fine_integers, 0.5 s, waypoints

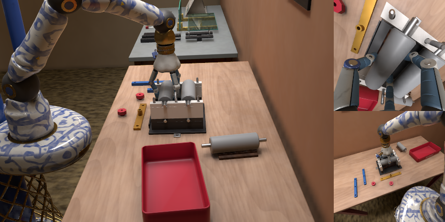R 438 281 102, 1 0 -100, 94 35 1, 64, tips 0 -38 150, 35 21 147, -34 21 147. Base. Camera 934 -811 627, -38 81 -44, 92 39 -6
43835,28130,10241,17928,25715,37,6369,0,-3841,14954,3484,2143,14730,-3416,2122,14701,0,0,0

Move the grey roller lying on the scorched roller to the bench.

43918,28137,11024,18064,25698,31,4869,0,-2016,14546,2305,635,14356,-2224,783,14309,97,9,0
